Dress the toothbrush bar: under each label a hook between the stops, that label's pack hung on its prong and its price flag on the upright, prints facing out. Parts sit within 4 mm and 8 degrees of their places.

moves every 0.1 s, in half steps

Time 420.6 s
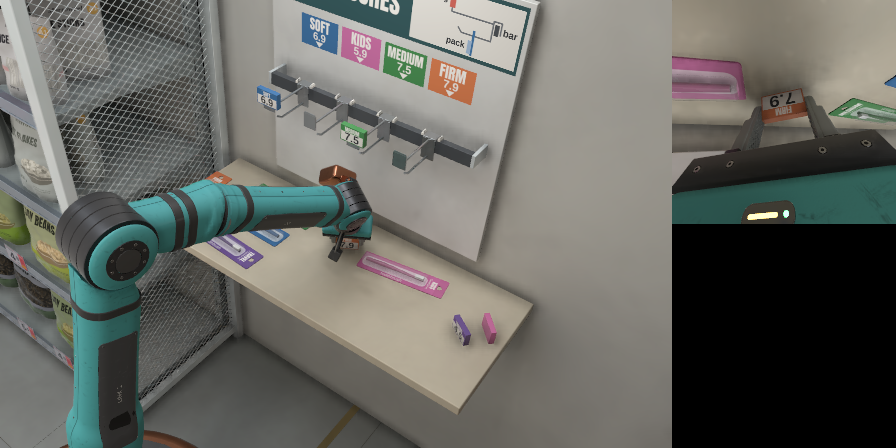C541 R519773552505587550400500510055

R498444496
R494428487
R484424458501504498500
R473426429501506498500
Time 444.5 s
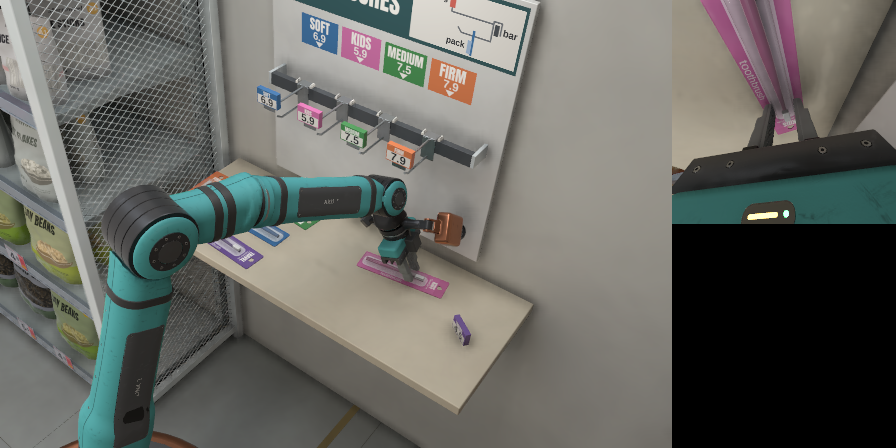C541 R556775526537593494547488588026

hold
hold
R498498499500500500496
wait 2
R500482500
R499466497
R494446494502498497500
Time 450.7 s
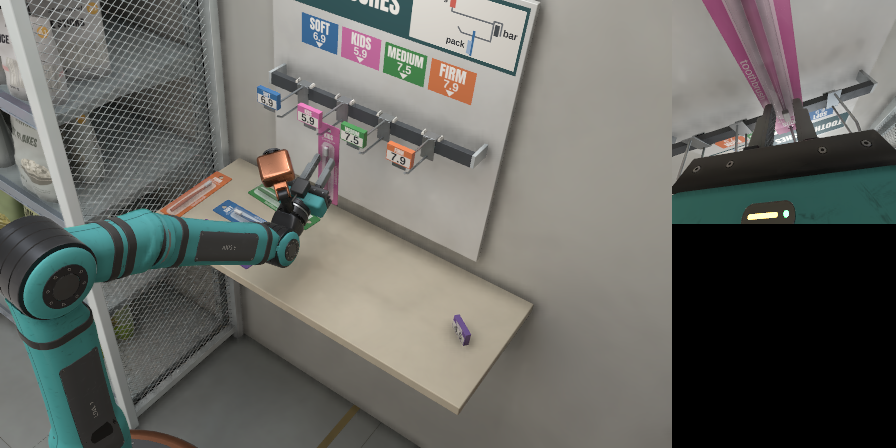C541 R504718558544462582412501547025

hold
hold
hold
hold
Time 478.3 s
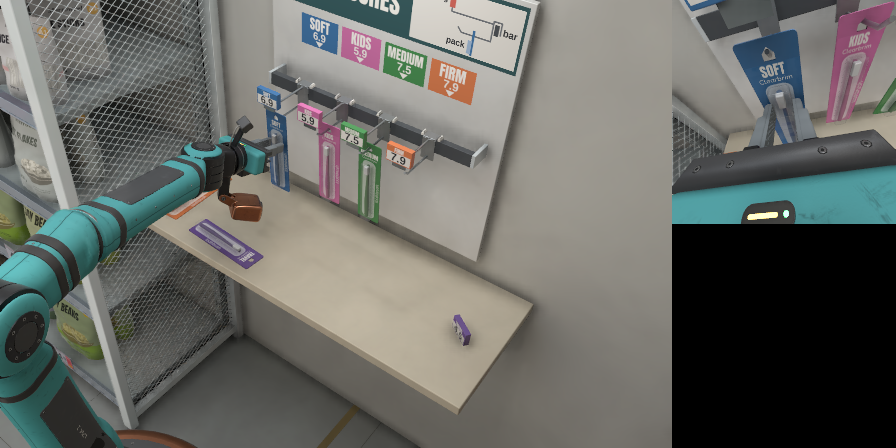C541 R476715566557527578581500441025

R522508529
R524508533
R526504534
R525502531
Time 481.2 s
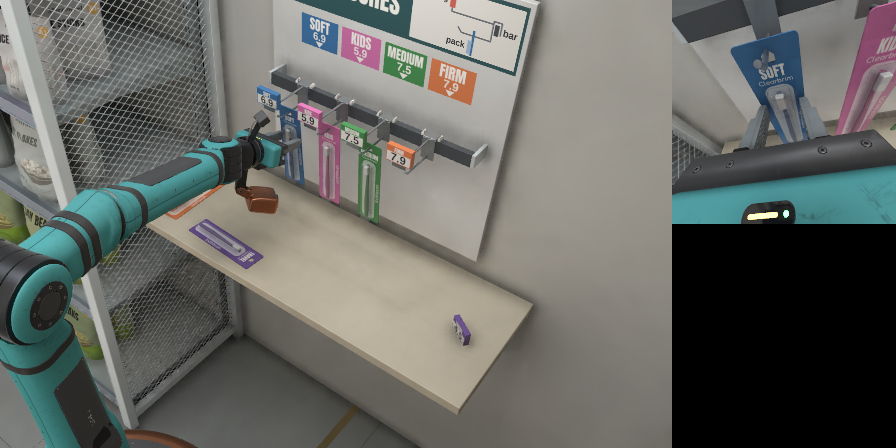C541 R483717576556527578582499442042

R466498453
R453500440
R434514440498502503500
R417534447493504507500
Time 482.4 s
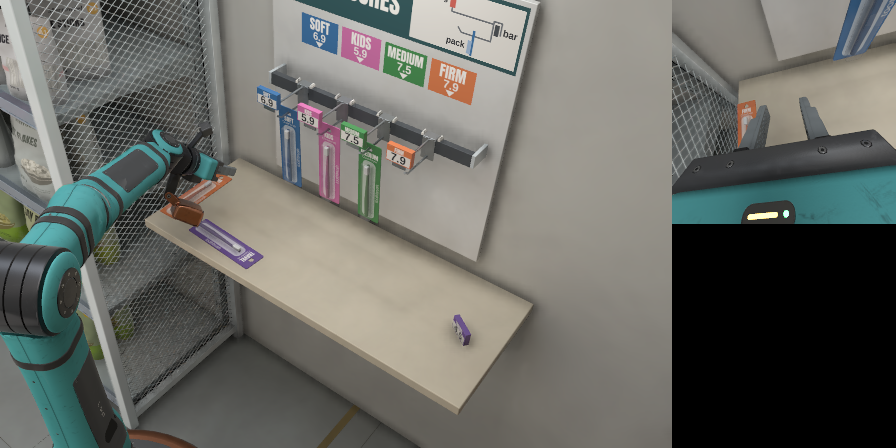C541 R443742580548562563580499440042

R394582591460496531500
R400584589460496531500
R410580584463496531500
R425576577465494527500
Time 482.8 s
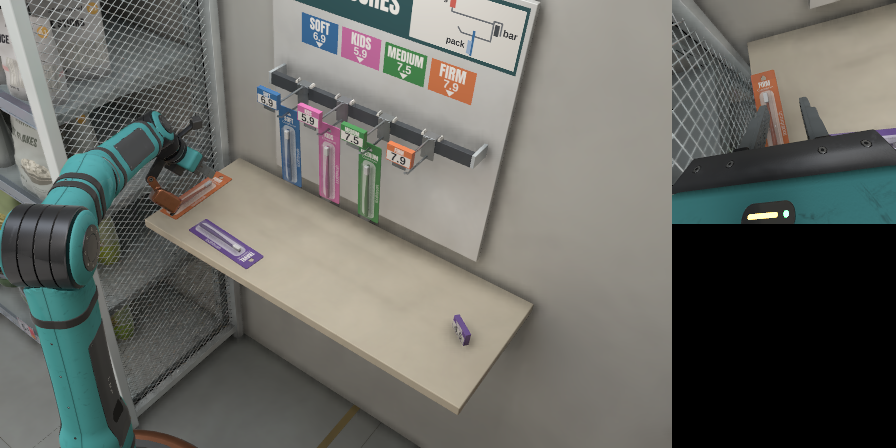C541 R428755593536580548581499441042

R446570563474496521500
R469564547484496513500
R488552528
R500538514
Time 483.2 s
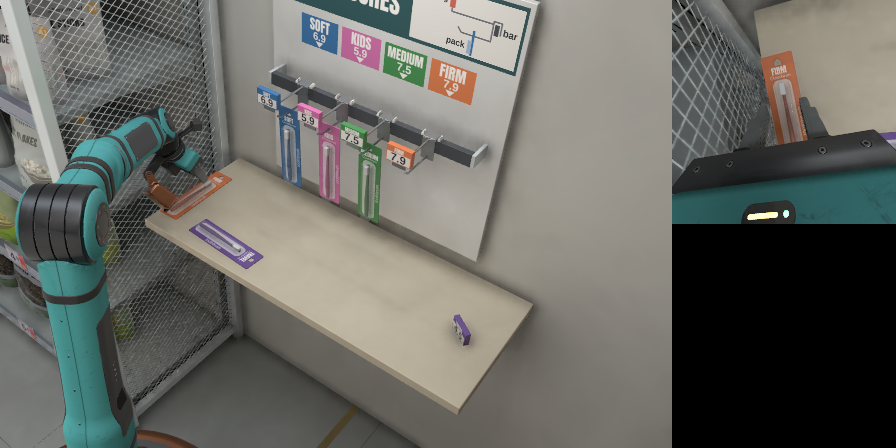C541 R422765600529586541582500443042

hold
hold
R500502500
hold
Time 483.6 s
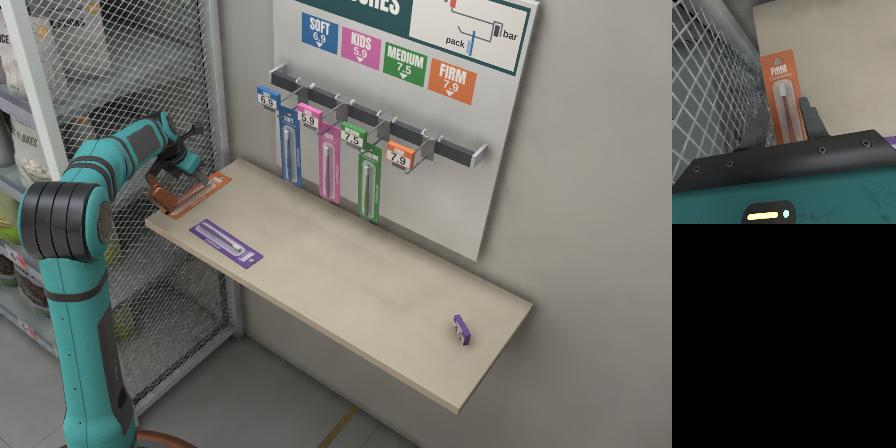C541 R423767601529587541582500443042

hold
hold
R502508501
R505520503
R509534508
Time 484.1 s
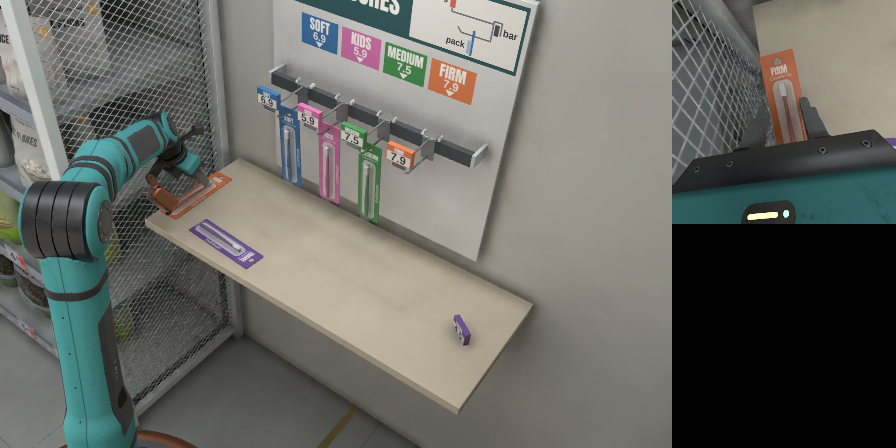C541 R423768601529587541582500443042

R509538511
R508534510
R506526506
R503516502
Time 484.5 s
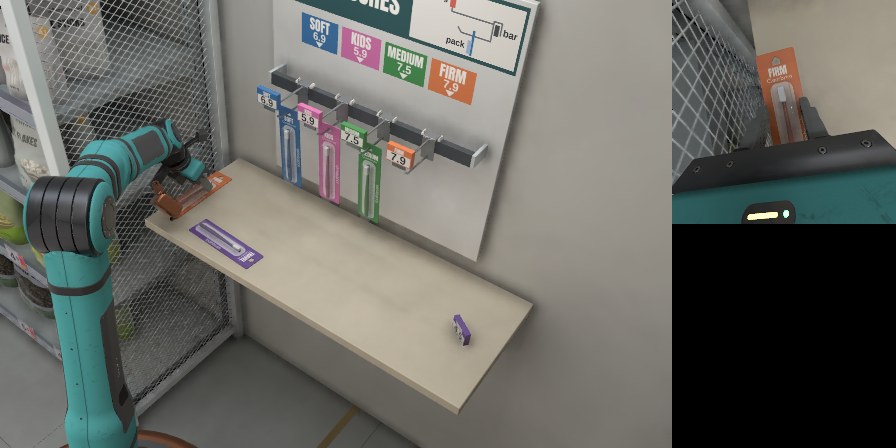C541 R424774603529586541582500443042

hold
R501502498
R499498497500500500481
hold
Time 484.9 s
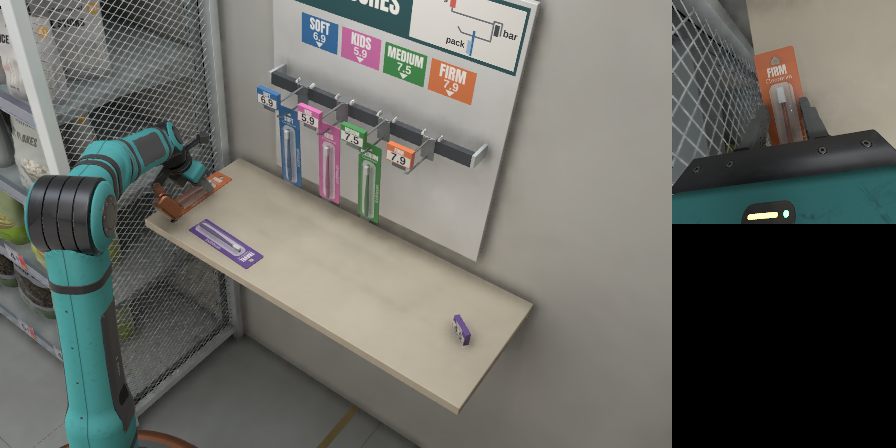C541 R425775603529586541582500443035

hold
hold
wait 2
R501484498
R501468498
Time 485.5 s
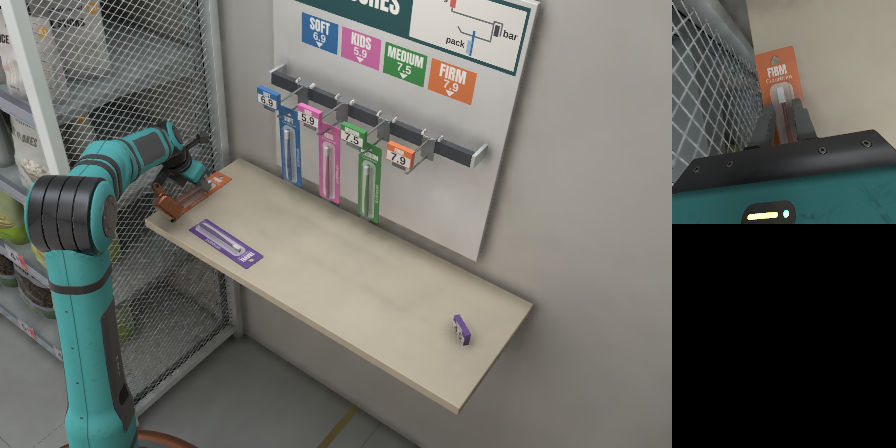C541 R425775603529587541582500443025

R504444491502498501500
R509428479504498501500
R521418454511496498500
R535418425518494495500
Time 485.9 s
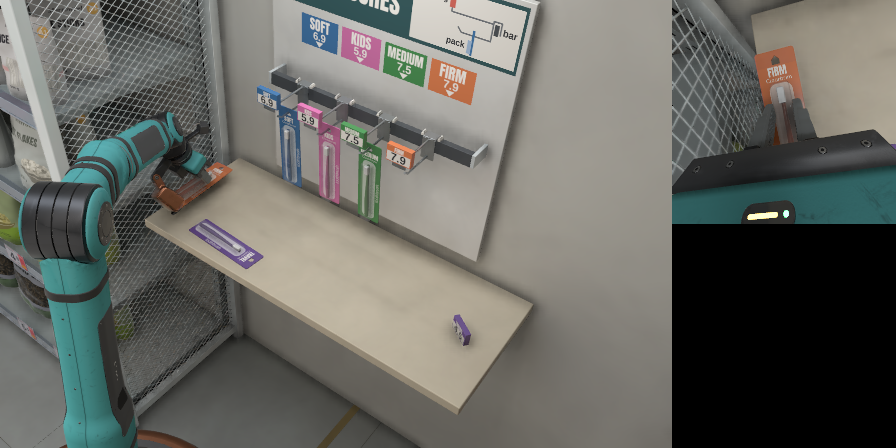C541 R426765600528585544583501444025

R548424400524492492500
R555430385528490490500
R559438378532490488500
R563444373533490486500
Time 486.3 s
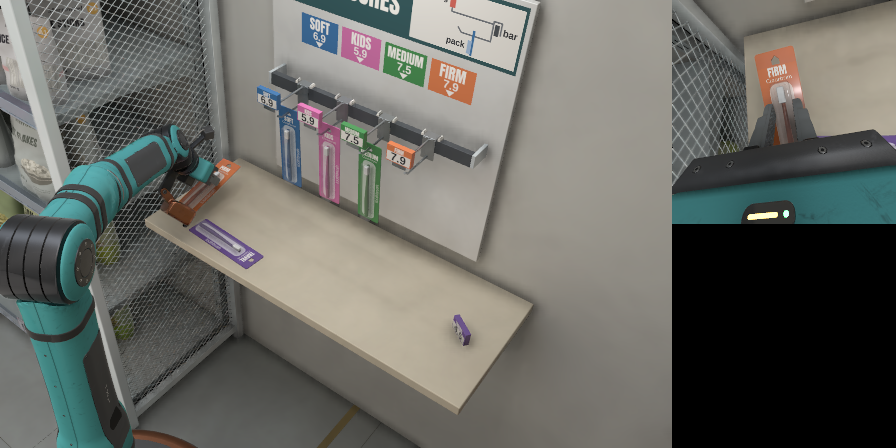C541 R435755584530576557586505449025

R564448372534490484500
R565452370534492484500
R569454371537494484500
R573456373538496482500
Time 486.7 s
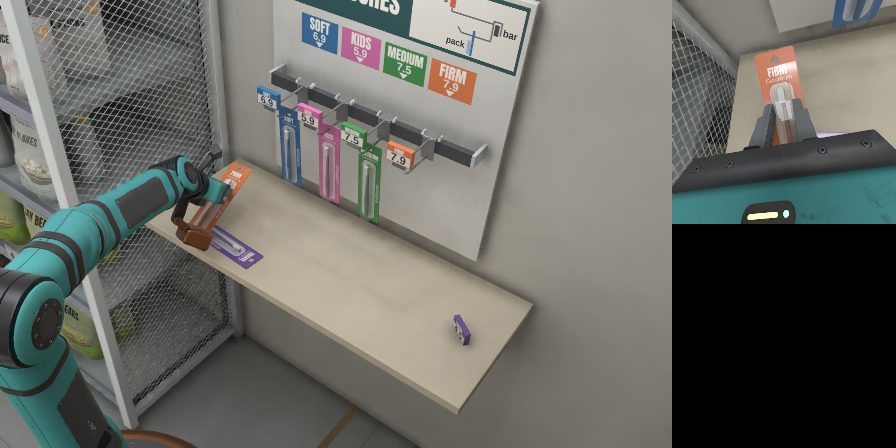C541 R446748565532561572588508454025

R578456376539498481500
R584458381539500478500
R596458388540502476500
R606456395541506474500
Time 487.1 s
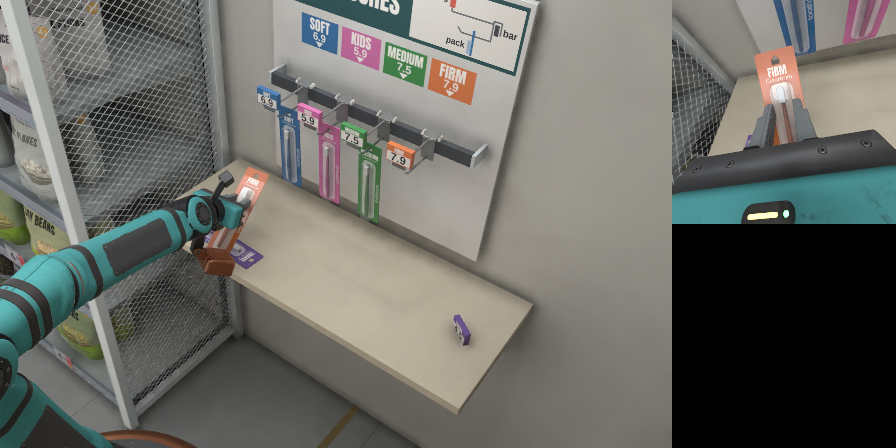C541 R459741547537541583590508456025

R619452401542508473500
R625448406543512471500
R631448407543514468500
R631448412543514468500
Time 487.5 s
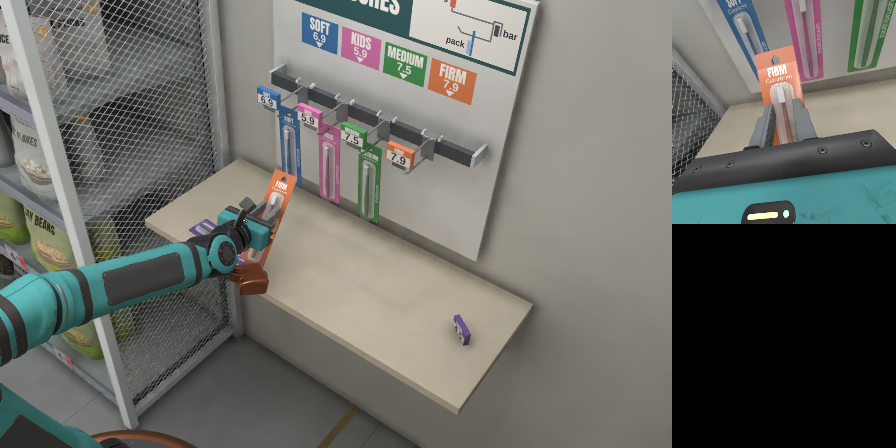C541 R475736535544519588589506455025

R631448414543514468500
R632450417543514468500
R632450417543516468500
R634450418543516468500
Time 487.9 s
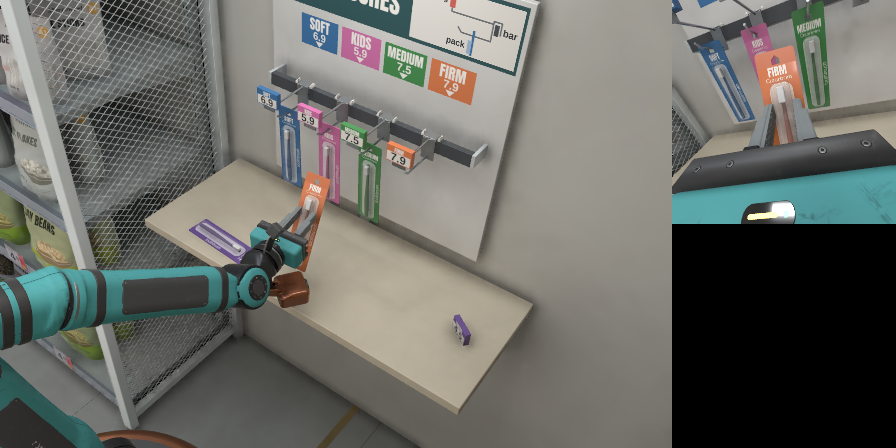C541 R498727522551488585586502449025

R634450418543516468500
R636452422543514468500
R637452431542512470500
R638454440540512472500
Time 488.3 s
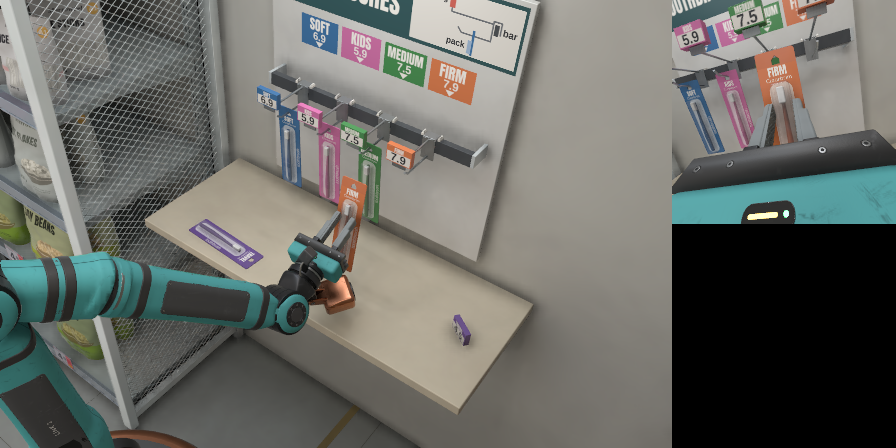C541 R518720511552463577583500444025

R630458464534510474500
R619466490529508478500
R595474520519506486500
R572482536
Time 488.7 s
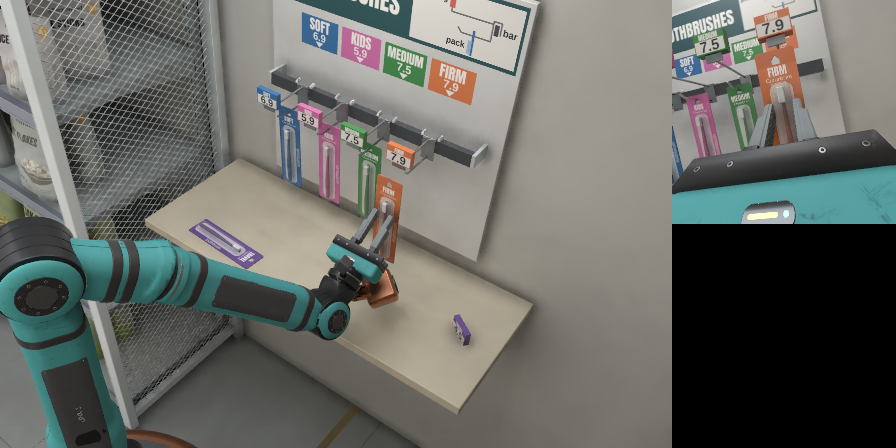C541 R536715509550447568580500440025

R546488540
R527492532
R514496522
hold
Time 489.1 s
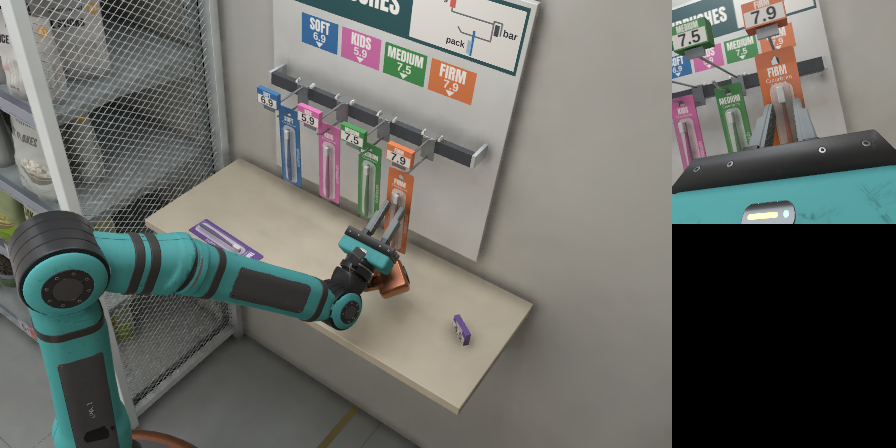C541 R540714514550446567580500440025

hold
hold
hold
R502496508
R508496517500498500500
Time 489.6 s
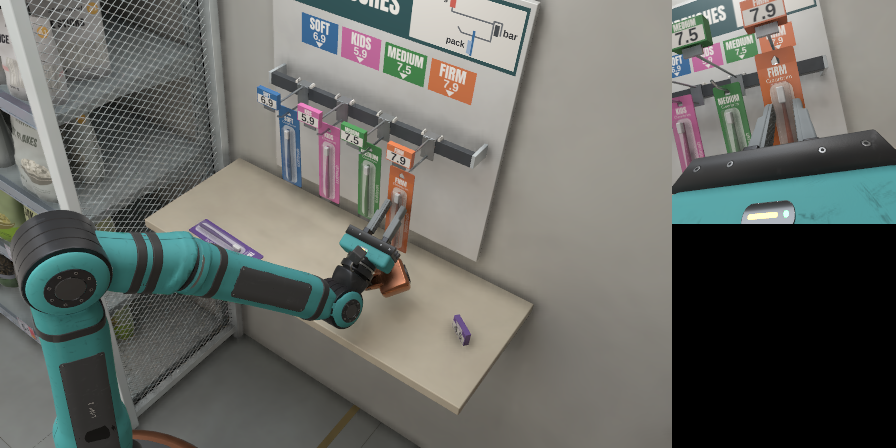C541 R541714515551446567580500440025

R513502523
R518508527
R522510529
R524508533
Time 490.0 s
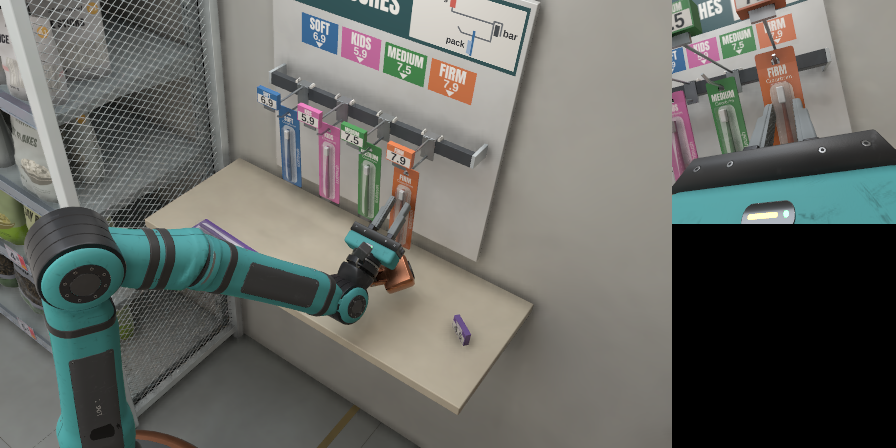C541 R544715519550446567580500440025

R524504535
R524504535
R521504530
R516504523
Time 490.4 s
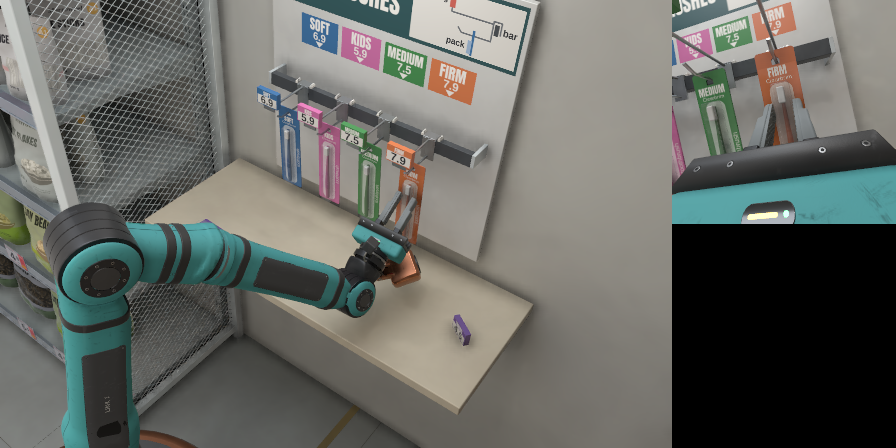C541 R547716525550446568580500441025

hold
hold
hold
hold
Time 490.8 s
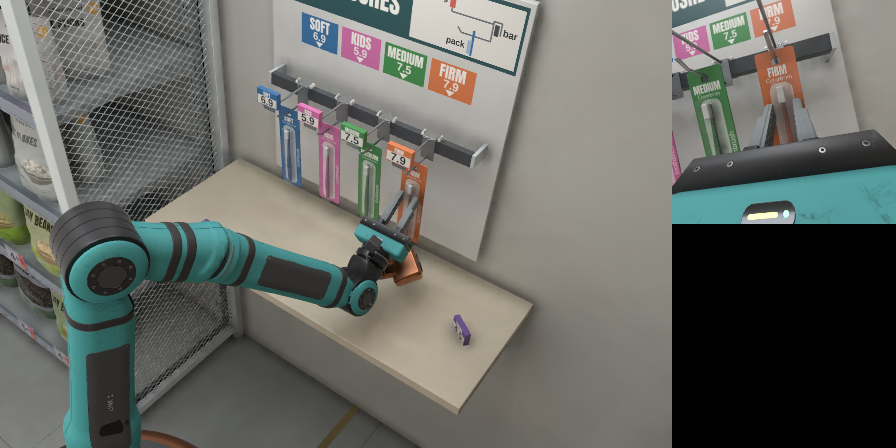C541 R548717526550446567580500441025

R498498499500500500517
hold
hold
hold
hold
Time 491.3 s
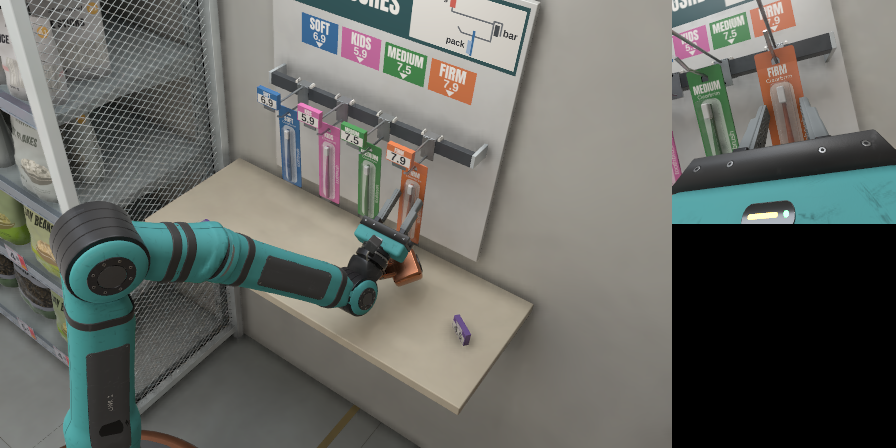C541 R548717526550446567580500441042

R499496502
R502496504
hold
hold
hold
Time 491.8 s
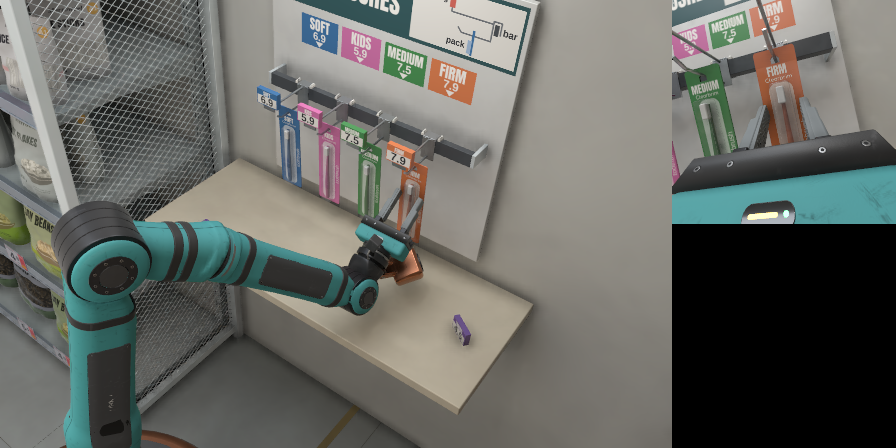C541 R549717526550446567580500441042

hold
hold
hold
R489498488
R478498476501500498500
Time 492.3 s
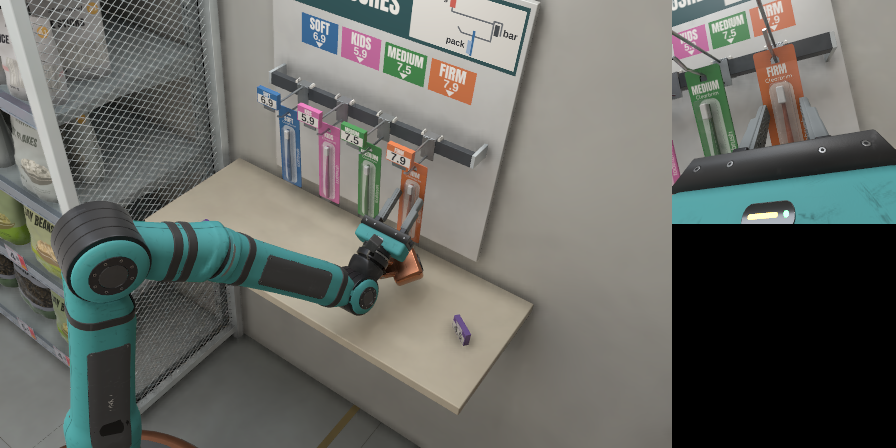C541 R549717526550446567580500441042

R464498457
R451498443500500500500
R436494434494498506500
R422488434486494510500
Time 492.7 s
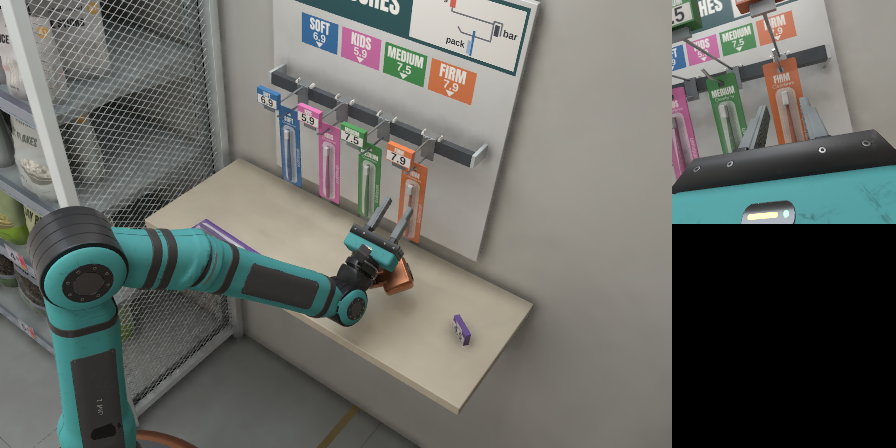C541 R542717518550447568581500441042

R407478448476490518500
R400472467468488522500
R399470493462488528500
R401468511460488531500
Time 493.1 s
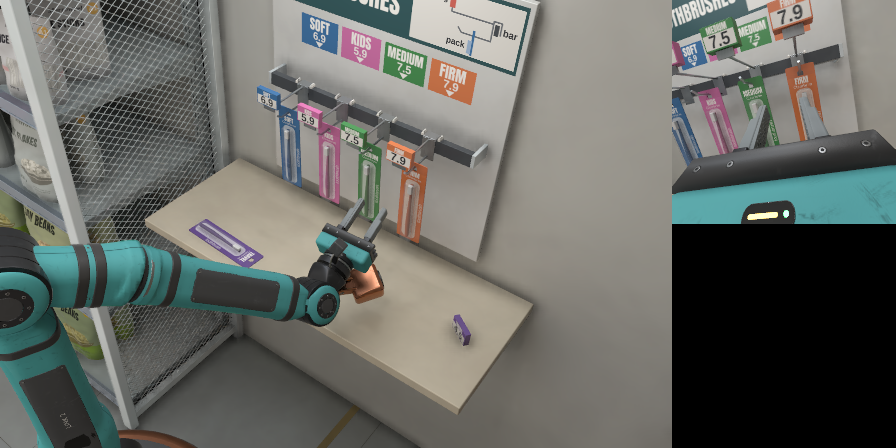C541 R527713513551464578584501446042

R402468528457490532500
R400468539457490532500
R395470550457492529500
R392472558457494529500
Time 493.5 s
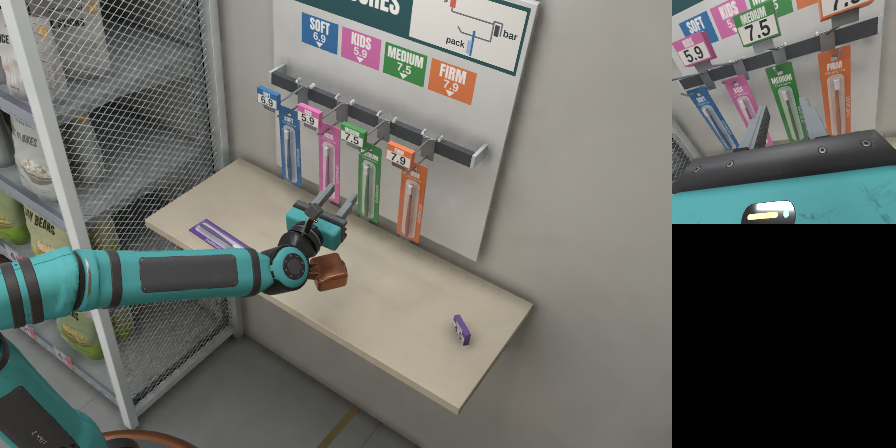C541 R511709519550491586587503450042

R392482561458498527500
R400492561460500524500
R410500556468504519500
R420504555474504514500
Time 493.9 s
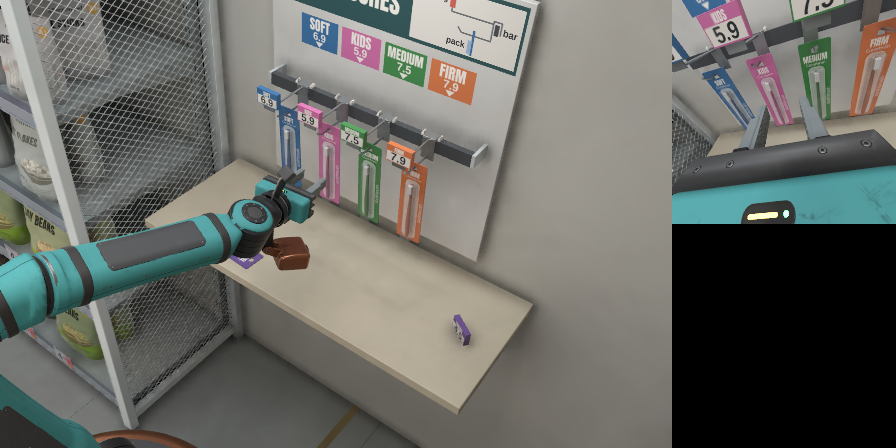C541 R496708528550515586586504449042

R421502565483508508500
R415498581489508502500
R411510594492510497500
R412526603495510497500
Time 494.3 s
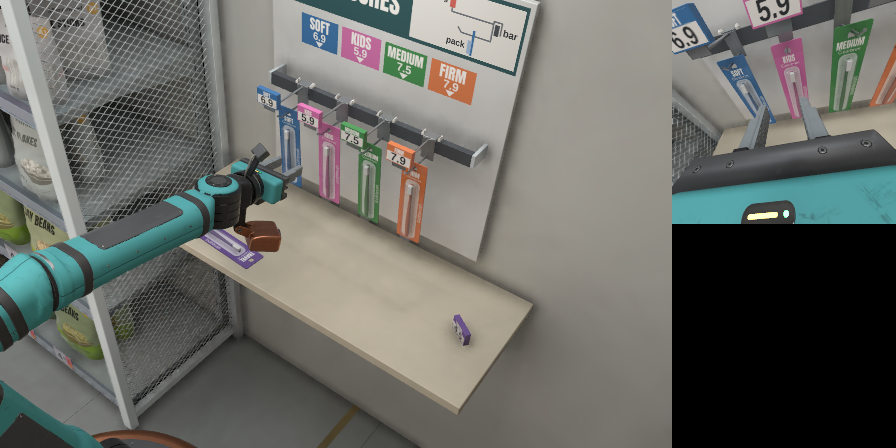C541 R485709538553522582584502446042

R426534600500510493500
R441532595507508490500
R459520590512504489500
R473514588515498488500
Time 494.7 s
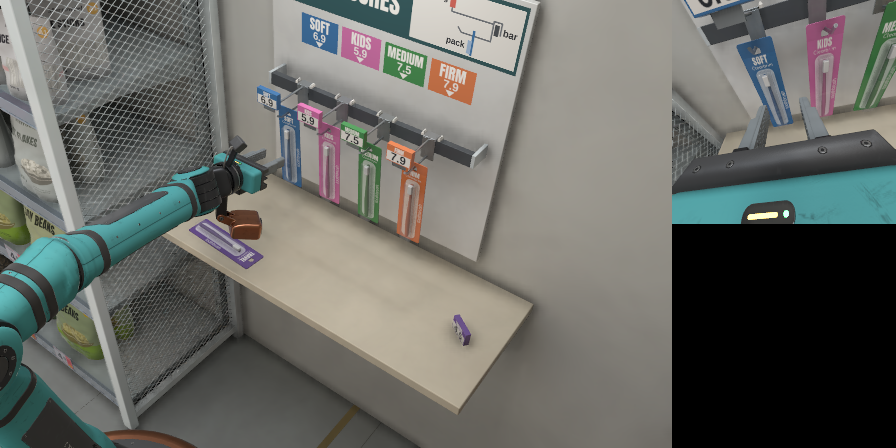C541 R475714555558518579581499441042

R491508578513496492500
R508508570509496494500
R517506554
R519502539
